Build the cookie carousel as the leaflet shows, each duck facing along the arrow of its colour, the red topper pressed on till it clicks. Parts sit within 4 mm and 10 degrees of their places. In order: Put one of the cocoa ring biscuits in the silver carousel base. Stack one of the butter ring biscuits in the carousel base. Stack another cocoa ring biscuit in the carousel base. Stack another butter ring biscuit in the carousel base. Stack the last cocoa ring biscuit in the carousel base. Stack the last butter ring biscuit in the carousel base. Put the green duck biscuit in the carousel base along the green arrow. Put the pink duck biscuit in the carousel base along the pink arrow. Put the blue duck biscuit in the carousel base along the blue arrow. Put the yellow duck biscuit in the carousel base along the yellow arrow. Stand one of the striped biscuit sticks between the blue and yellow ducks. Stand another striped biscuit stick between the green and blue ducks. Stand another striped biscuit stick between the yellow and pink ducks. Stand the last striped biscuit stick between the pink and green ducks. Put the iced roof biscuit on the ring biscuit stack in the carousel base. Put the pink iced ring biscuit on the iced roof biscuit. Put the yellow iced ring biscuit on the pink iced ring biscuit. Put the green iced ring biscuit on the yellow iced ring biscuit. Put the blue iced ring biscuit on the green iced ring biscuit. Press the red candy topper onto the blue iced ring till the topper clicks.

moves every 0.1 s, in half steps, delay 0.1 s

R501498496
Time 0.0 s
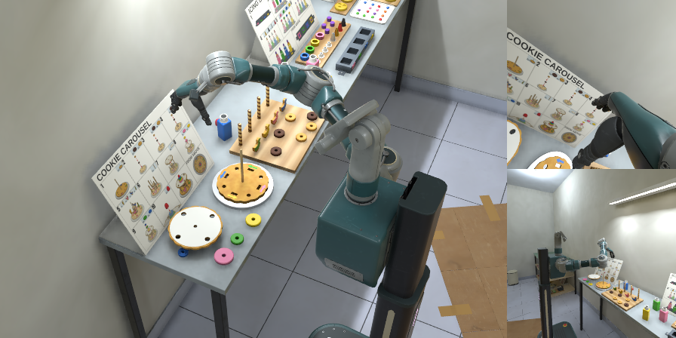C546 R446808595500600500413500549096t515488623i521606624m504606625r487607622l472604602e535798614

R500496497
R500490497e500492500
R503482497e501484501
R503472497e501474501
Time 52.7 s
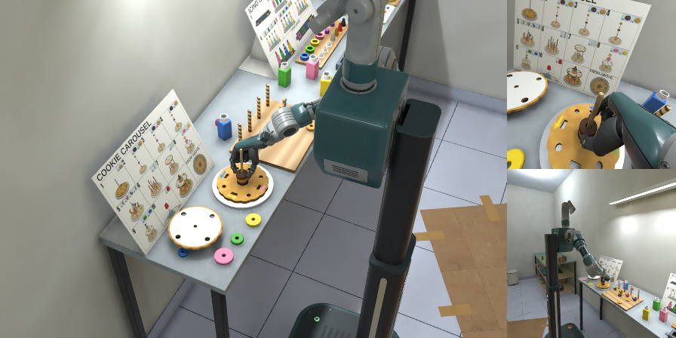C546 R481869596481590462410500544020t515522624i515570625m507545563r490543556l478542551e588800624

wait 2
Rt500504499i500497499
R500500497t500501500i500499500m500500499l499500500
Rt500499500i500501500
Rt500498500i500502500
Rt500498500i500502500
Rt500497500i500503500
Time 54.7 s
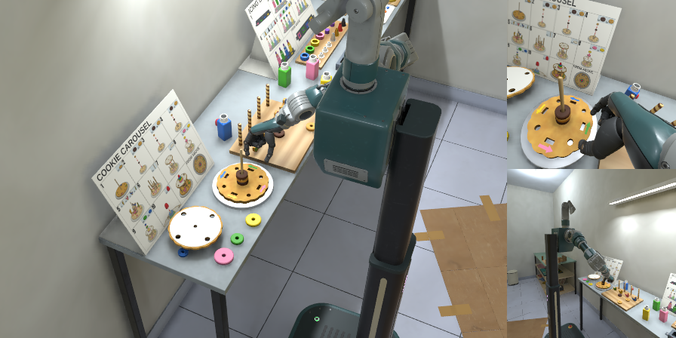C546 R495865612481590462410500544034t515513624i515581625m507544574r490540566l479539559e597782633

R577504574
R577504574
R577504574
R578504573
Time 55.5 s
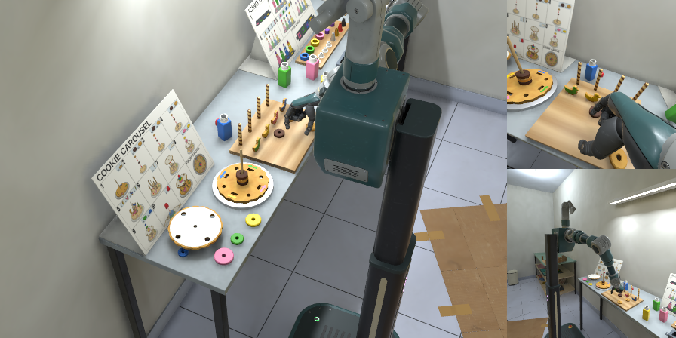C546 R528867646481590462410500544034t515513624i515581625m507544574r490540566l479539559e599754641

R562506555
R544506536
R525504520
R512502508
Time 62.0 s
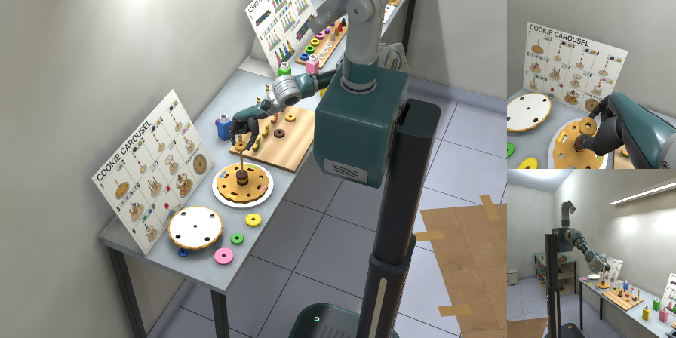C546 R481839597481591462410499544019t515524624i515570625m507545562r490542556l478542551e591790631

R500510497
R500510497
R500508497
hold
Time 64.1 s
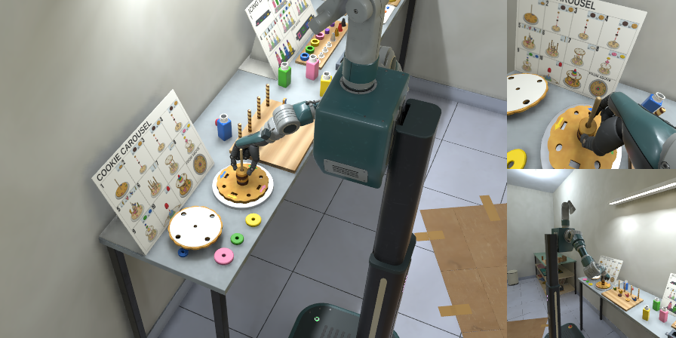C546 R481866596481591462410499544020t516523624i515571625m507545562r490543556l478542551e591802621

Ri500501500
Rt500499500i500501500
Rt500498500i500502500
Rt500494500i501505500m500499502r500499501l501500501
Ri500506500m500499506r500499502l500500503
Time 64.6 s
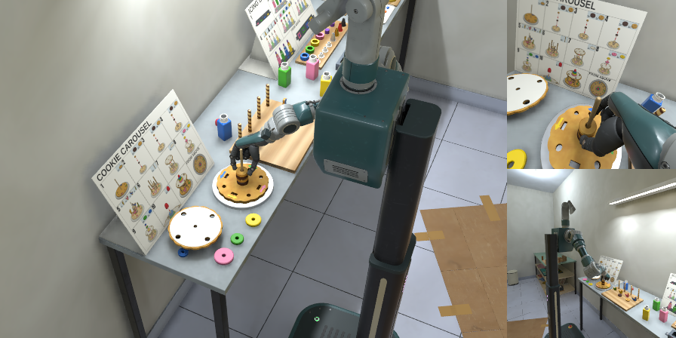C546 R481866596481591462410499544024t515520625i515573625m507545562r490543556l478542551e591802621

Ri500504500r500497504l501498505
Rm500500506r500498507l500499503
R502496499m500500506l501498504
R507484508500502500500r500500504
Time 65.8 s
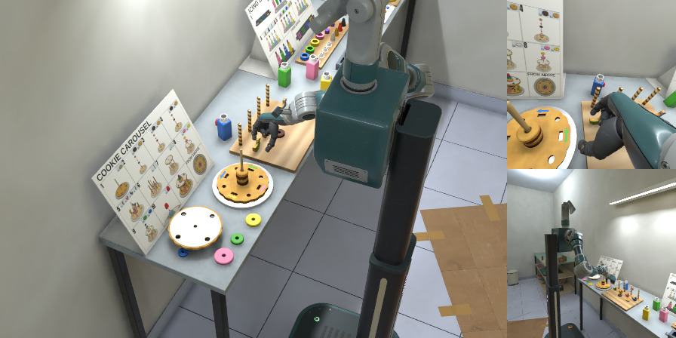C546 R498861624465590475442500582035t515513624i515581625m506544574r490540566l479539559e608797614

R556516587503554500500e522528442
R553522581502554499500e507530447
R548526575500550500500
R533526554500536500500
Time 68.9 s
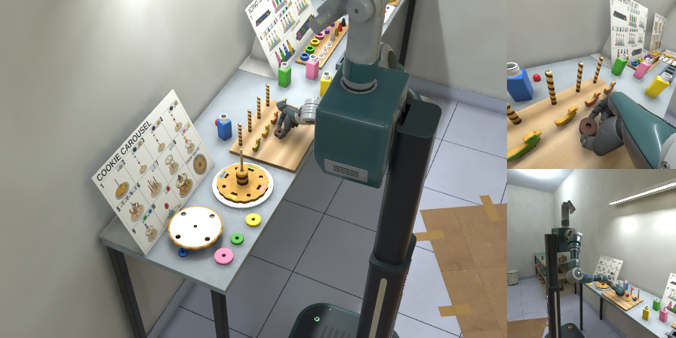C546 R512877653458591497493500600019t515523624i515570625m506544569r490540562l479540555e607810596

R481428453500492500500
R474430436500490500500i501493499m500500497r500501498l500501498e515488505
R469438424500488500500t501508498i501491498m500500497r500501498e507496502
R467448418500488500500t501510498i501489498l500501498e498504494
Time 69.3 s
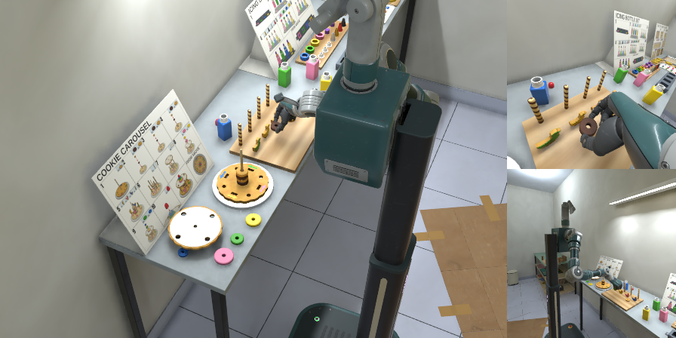C546 R508862644458591495488500599019t515523624i515570625m506544566r490540559l479540553e611807597

R464454415500488500500t501512497i501488497m500501498r500501498e491510489
R461456412500488500500t501514497i501487497l500501499e485516489
R463456411500490500500t501512497i502488497r500501499e480520488
R464456412498490501500t500506499i501494499r500501499
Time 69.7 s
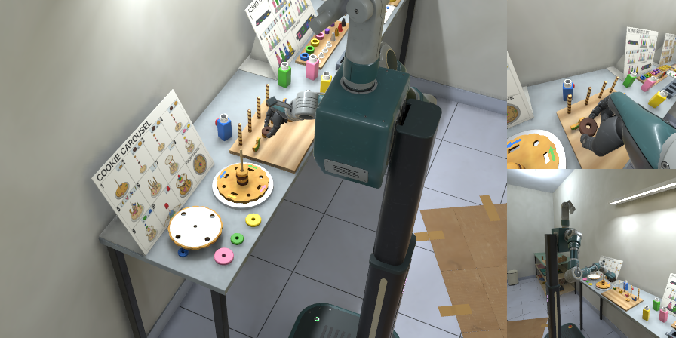C546 R501852625459591492479499598019t515524624i515569625m506545563r490541557l478542551e609810595

R464456415500488500500t501508498i502492498r499502499
R465456416500488500500t501510498i501490498
R468458425500490500500t501506499i501494499e461524488
R473472447e466518495
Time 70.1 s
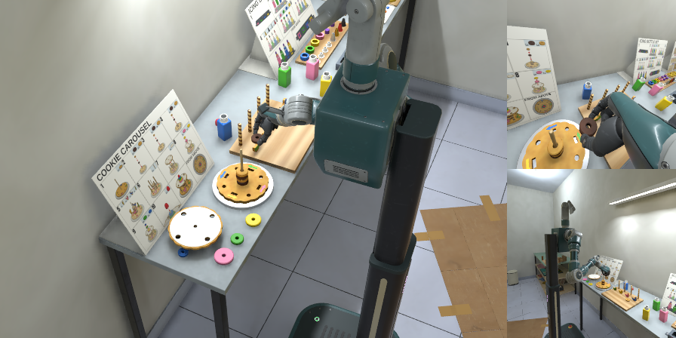C546 R493842607459591489471499596019t516523624i516569625m506545563r490543556l478542551e602816591

R481486469498496501500r500500501e475512495
R489496484t500506499m500500501
R495498491
hold
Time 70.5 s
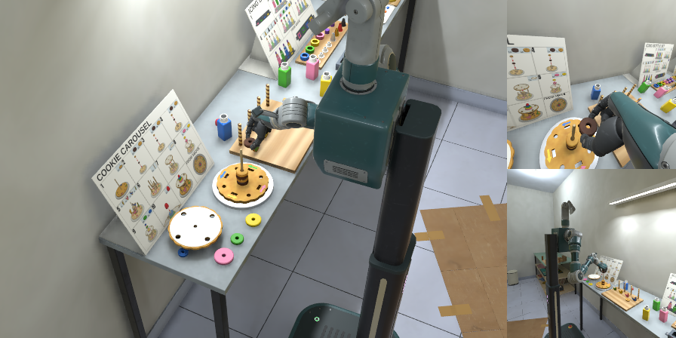C546 R488838599459590487468499595019t516523624i516570625m506545563r490543556l478542551e596819589

hold
hold
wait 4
R496500495
R492502494
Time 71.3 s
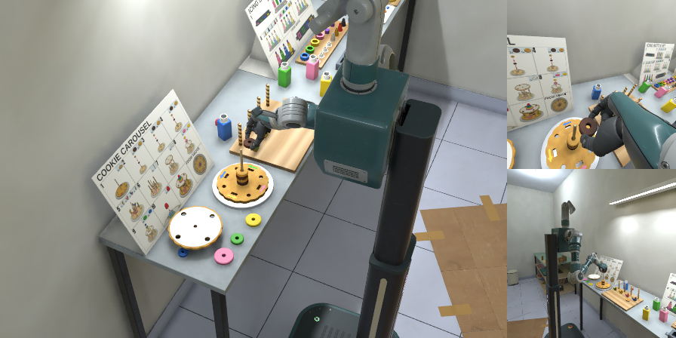C546 R488838599459590487468500595020t516523624i516570625m506545564r490543557l478542551e596819589

R489502493
R490500495
R490500495
R490502495
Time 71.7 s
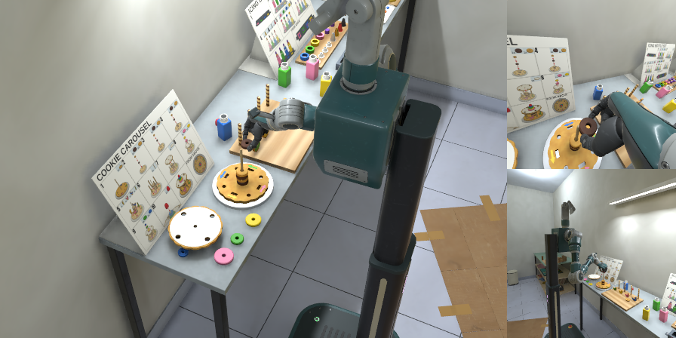C546 R486838598459590487468500595020t516523624i516570625m506545564r490543557l478542551e593820588

R492502494
R491500492
R489500493
R490500495
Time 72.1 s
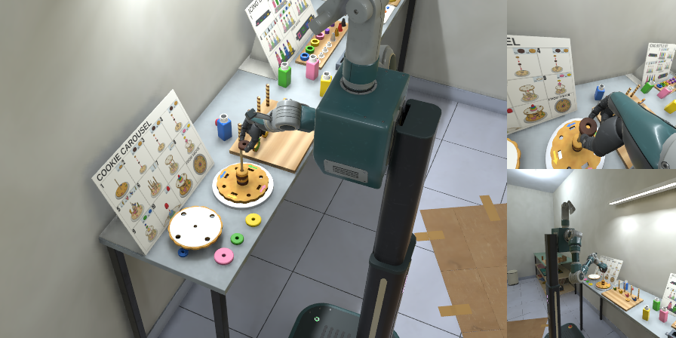C546 R484838597459590487468500595020t516523624i516570625m506545564r490543557l478542551e591821587

R492500494
R492502494
R493504495
R495506497
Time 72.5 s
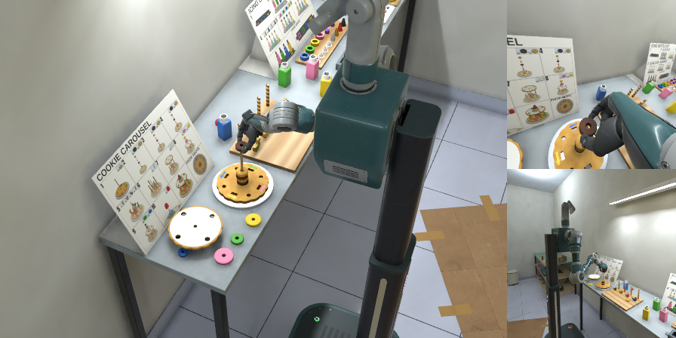C546 R482839596459590487468500595020t516523624i516570625m506545564r490543557l478542551e589822587

R497508497
R500508497
R503510497
R503510497
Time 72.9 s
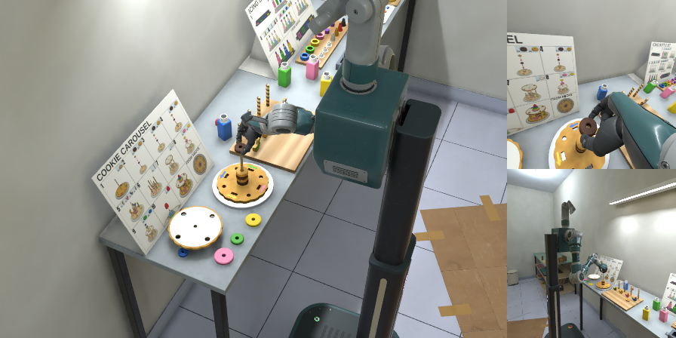C546 R481841596459590487468500595020t516523624i516570625m506545564r490543557l478542551e589823586

Rt501506499
hold
hold
R499516498
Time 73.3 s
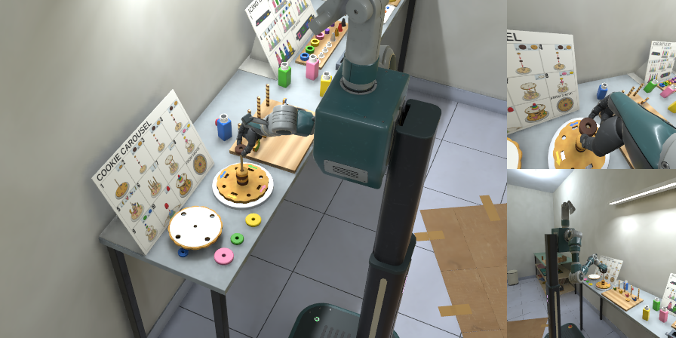C546 R482842596459590487468500595020t516523624i516570625m506545564r490543557l478542551e590822586

R499534498e508496503
R500554497
R503568497
R503568497
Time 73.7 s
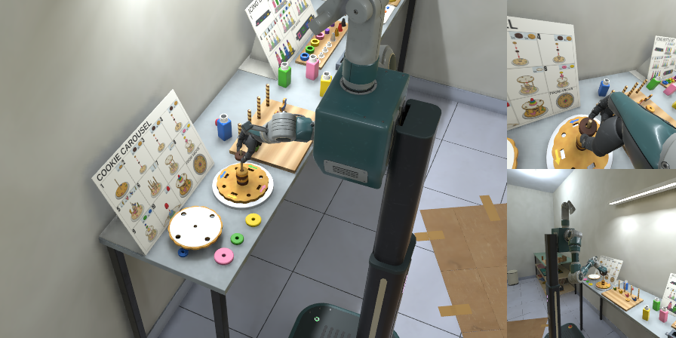C546 R481851596459590486468500595020t516523624i516570625m506545564r490543557l478542551e591822586

R500556497t501507499i500493498
R500538497t501506499i500494498
R502524499i500494499
R502510499
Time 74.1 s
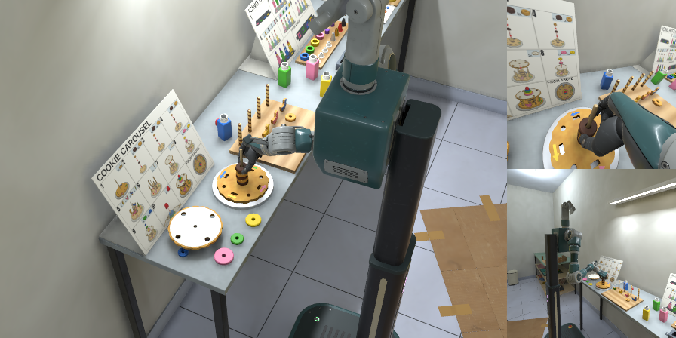C546 R481862596459590486468500595020t517523624i515569625m506545564r490543557l478542551e593822583

Rt500506499
Rt500508499i501493499
R500500497
Rt500506499i501494499
Rt500502500i500498500
Rt500499500i500501500
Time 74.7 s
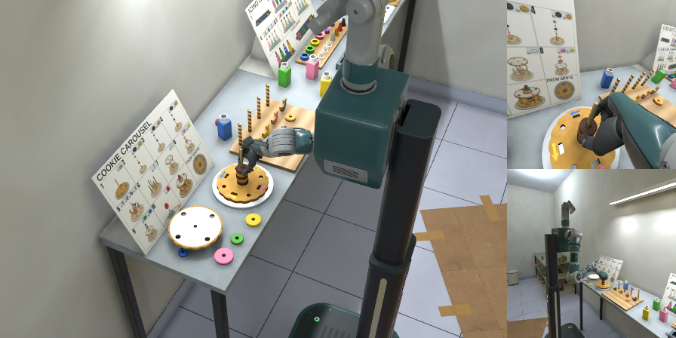C546 R482863596459590487468500595019t517523624i515570625m506545564r490543557l478542551e593822582

Rt500498500
Rt500498500i500502500
Rt500497500i500502500
Rt500494500i500506500m500500502r500499501l500499501
Rt499495500i500506500m500499505r500500502l500500503
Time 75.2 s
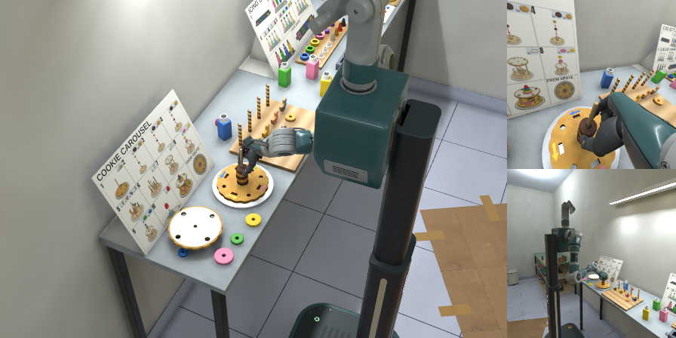C546 R482863596459590487468500595023t516520624i515572626m506545564r490543557l478542551e593822582

Rm500500506r500497504l500499504
Rm500500506r500498506l501498506
R502496499m500499505r500499505
R511482504m500499504r500500504l500500502e509492516
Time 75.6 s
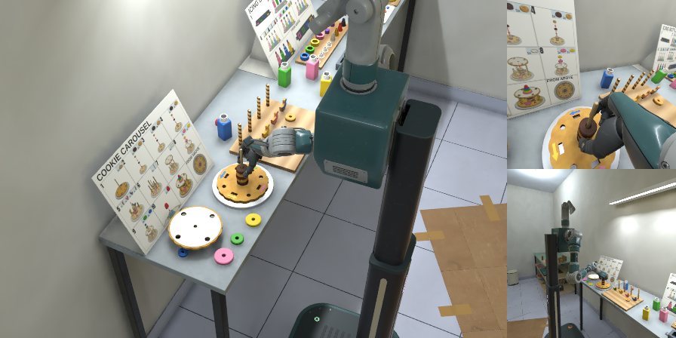C546 R482863596459590487468500595031t516515624i515578625m506545570r490540561l478540555e593822582

R523472515t499498500i500502500l500500502
R535480541500504497500i500503500r500500502
R546494566500506497500
R549504582500508497500t500499500l501499501e543464545
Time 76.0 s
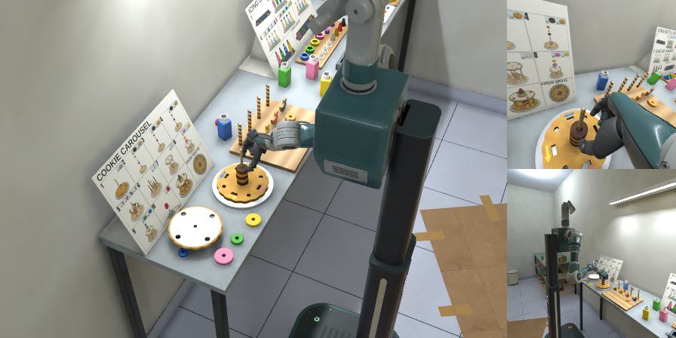C546 R486859601460591487469500595033t515514624i515580625m506544574r490540565l478540559e597820586

R550510589500510497500t500499500e539462546
R548512590500510497500e537462540
R548512590503510497500e533464535
R550512589503510497500e530464535
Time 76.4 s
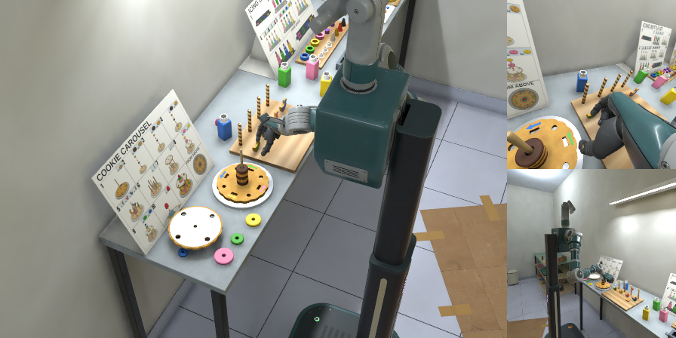C546 R497861620461591489475501597034t515513624i515581625m506544574r490541566l479539560e606812595

R550512589500510497500e526464533
R548512590500510497500e522466531
R548512590503510497500e518466530
R548512590503510497500
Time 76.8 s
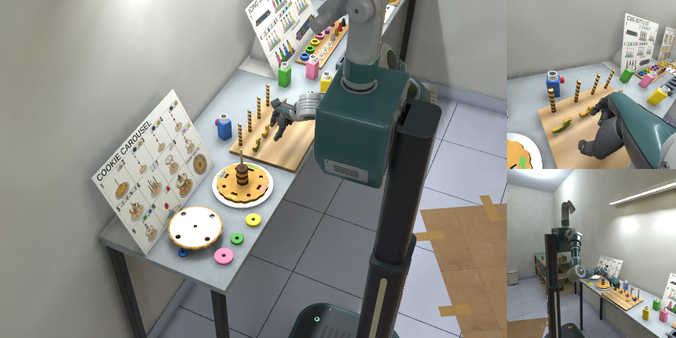C546 R508864641462592493483501598034t515513624i515581625m506544574r490541566l479539560e611804603

R547512589500510497500
R546514584500508497500
R544512579503508497500e503476529
R532510559502508499500
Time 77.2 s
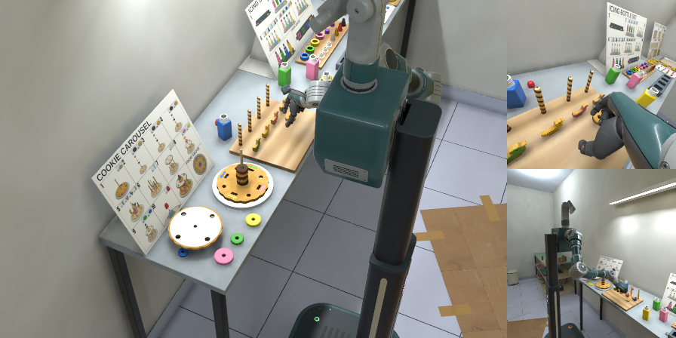C546 R519867661463593496489500599034t515513624i515581625m506544574r490541566l479539560e614798609

R521508537
R511504516502502499500
R504502505
hold
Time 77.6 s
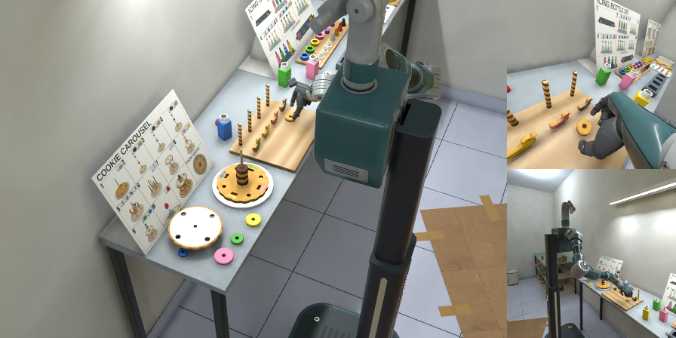C546 R524869670464593498493500600034t515513624i515581625m506544574r490541566l479539560e614795612

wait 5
R499498498
hold
hold
hold
R496508501
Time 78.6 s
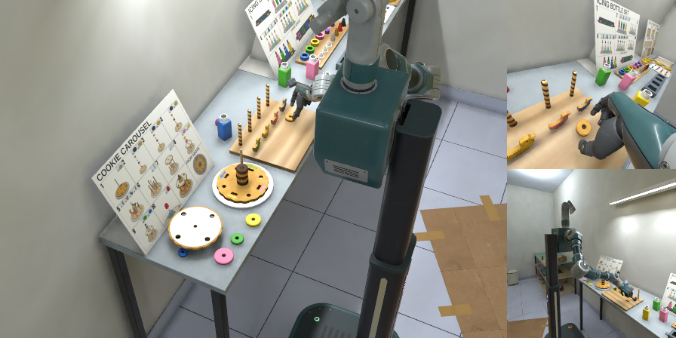C546 R524869671464593498493500600034t515513624i515581625m506544574r490541566l479539560e613795612

R492518507
R491528508
R491534508
R495530504
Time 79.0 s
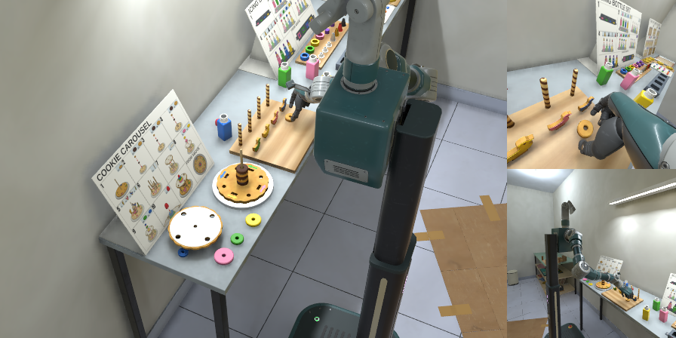C546 R523873672464593498493500600034t515513624i515581625m506544574r490541566l479539560e611798612

R500520500
R500510497
hold
hold
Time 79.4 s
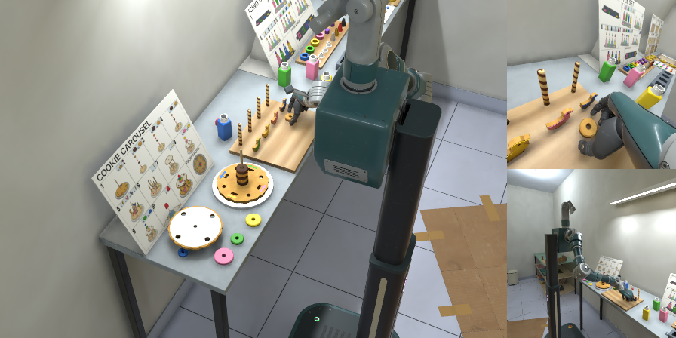C546 R522878673464593498493500600034t515513624i515581625m506544574r490541566l479539560e608801611

Rt500503500i500497500
Rt500508500i500492500
Rt500512500i500488500
Rt500511500i500489500
Rt500504499i501495499l500500499
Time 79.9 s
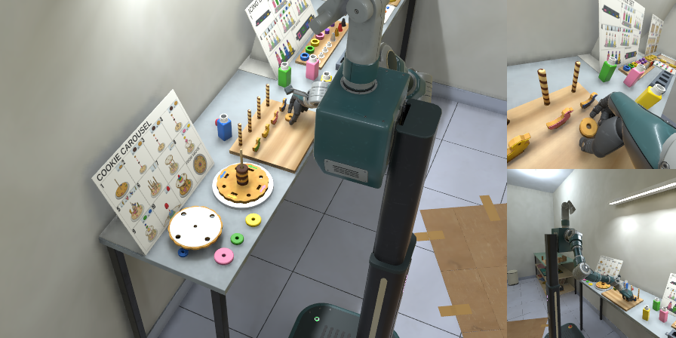C546 R522878673464593498493500600024t515520625i515573626m506544574r490541566l479539560e608801611

Rt501509498i502490498m500500498r500500498l500500498
Rt501516496i502484496m500500497r500500497l501500497
Ri502484496m500500497r500500497
R500496497t501518496i502483496m500500497r500500497l501501497
